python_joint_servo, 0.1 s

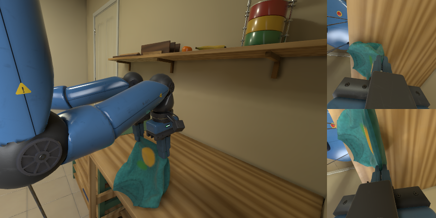R joints -18 -1 109 -3 -100 -72, 445 -106 149, 17 0 -99, 99 0 17, 7. L joints -27 3 106 -5 -99 117, 445 47 149, 17 0 -98, 98 1 17, 7. Torso joints 801. Base. Camera 121 -446 397, 65 73 -21, 75 -65 8
right.servo_j([-0.321, -0.010, 1.909, -0.052, -1.740, -1.264])
right.gripper.move(0.007)
left.servo_j([-0.477, 0.047, 1.842, -0.082, -1.734, 2.035])
left.gripper.move(0.007)
torso.move(0.801)
base.move(0.000, 0.000, 0.000)

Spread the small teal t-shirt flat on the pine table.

right.servo_j([-0.309, 0.032, 1.827, -0.045, -1.718, -1.273])
right.gripper.move(0.005)
left.servo_j([-0.451, 0.090, 1.758, -0.068, -1.717, 2.014])
left.gripper.move(0.005)
